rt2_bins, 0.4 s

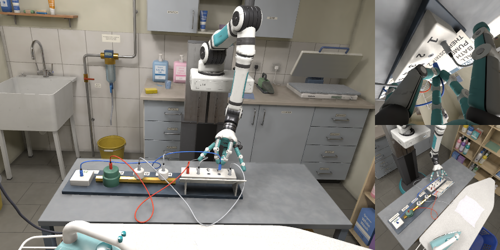R 528 18 99, 72 -27 -64, 60 -22 77, 3, tips 0 -6 144, 98 -32 141, 9 7 145, -9 7 146, -98 -32 140. Base. Camera 1527 -186 706, -91 5 -40, 3 100 6

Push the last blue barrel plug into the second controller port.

0 129 129 125 129 142 127 255 128 128 128 128 128 128 128 128 128 128 128 128 128 128 128 128 128 128
